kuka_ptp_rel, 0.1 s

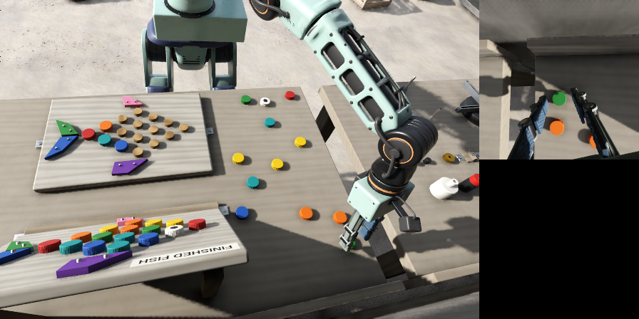R joints -23 75 14 35 -18 56 15, 722 345 57, 26 9 -96, 32 -95 -1, 48. Torso joints 350. Base. Camera 868 -23 639, -53 18 -83, 14 98 13

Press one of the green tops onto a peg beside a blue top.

PTP_REL {A1 -0.11, A2 0.22, A3 -0.02, A4 -0.29, A5 0.00, A6 0.09, A7 0.04}
